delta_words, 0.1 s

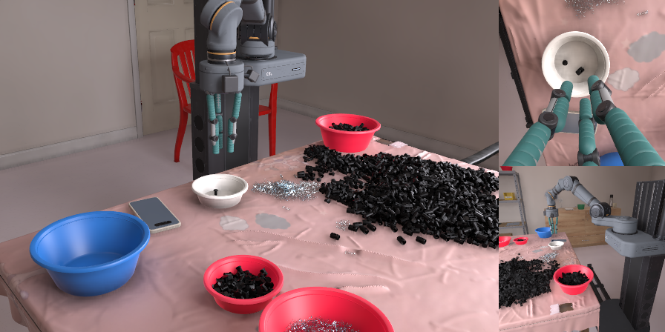R -59 390 1087, 0 100 -1, 99 0 -17, 26. Base. Camera 1259, 1 38 93, 100 -2 0

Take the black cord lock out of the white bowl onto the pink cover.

R down 20
